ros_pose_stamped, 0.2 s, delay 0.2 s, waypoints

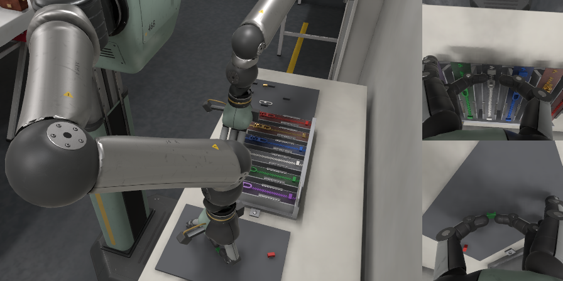R 385 -328 16, -2 3 -100, -79 61 3, 8, tips 0 -16 129, 23 92 138, 0 10 130, -23 91 138. L 341 -30 64, 0 -3 -100, 3 100 -3, 18, tips 0 19 129, 23 -94 136, 0 -16 130, -23 -95 136. Base. Camera 511 -760 761, -23 70 -67, 95 31 0
right_pose: {position: {x: 0.3849, y: -0.3283, z: 0.0159}, orientation: {x: 0.440, y: -0.898, z: -0.017, w: 0.004}}
right_gripper: {position: 0.0083}
right_thumb: {thumb_x: 0.0000, thumb_y: -0.0156, thumb_z: 0.1286}
right_index: {index_x: 0.0230, index_y: 0.0917, index_z: 0.1378}
right_middle: {middle_x: 0.0000, middle_y: 0.0104, middle_z: 0.1303}
right_ring: {ring_x: -0.0230, ring_y: 0.0911, ring_z: 0.1375}
left_pose: {position: {x: 0.3415, y: -0.0301, z: 0.0638}, orientation: {x: -0.015, y: -1.000, z: 0.017, w: 0.002}}
left_gripper: {position: 0.0177}
left_thumb: {thumb_x: 0.0000, thumb_y: 0.0195, thumb_z: 0.1286}
left_index: {index_x: 0.0230, index_y: -0.0941, index_z: 0.1359}
left_middle: {middle_x: 0.0000, middle_y: -0.0159, middle_z: 0.1302}
left_ring: {ring_x: -0.0230, ring_y: -0.0952, ring_z: 0.1356}
base: {forward: 0.0000, left: 0.0000, turn_left: 0.000}

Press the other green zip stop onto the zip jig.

right_pose: {position: {x: 0.3843, y: -0.3280, z: 0.0158}, orientation: {x: 0.440, y: -0.898, z: -0.017, w: 0.005}}
right_gripper: {position: 0.0035}
right_thumb: {thumb_x: 0.0000, thumb_y: -0.0141, thumb_z: 0.1278}
right_index: {index_x: 0.0230, index_y: 0.0916, index_z: 0.1379}
right_middle: {middle_x: 0.0000, middle_y: 0.0074, middle_z: 0.1293}
right_ring: {ring_x: -0.0230, ring_y: 0.0907, ring_z: 0.1377}
left_pose: {position: {x: 0.3479, y: 0.0458, z: 0.0738}, orientation: {x: -0.228, y: -0.973, z: 0.017, w: 0.006}}
left_gripper: {position: 0.0265}
left_thumb: {thumb_x: 0.0000, thumb_y: 0.0233, thumb_z: 0.1286}
left_index: {index_x: 0.0230, index_y: -0.1020, index_z: 0.1298}
left_middle: {middle_x: 0.0000, middle_y: -0.0214, middle_z: 0.1302}
left_ring: {ring_x: -0.0230, ring_y: -0.1002, ring_z: 0.1316}
base: {forward: -0.0002, left: 0.0002, turn_left: 0.001}
